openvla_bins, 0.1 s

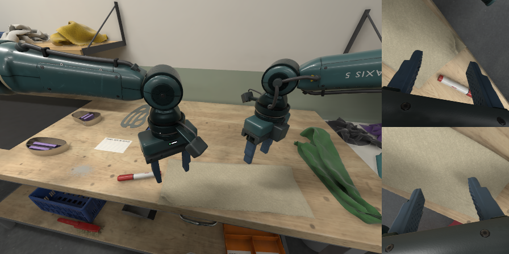R 181 73 427, 1 82 57, 84 -32 45, 60. L -45 106 374, 0 82 57, -88 27 -38, 60. Base. Head 0 34. Camera 1076, 0 -83 -56

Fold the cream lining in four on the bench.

124 130 134 126 138 135 139 139 133 131 130 137 135 139 128 128 128 128 128
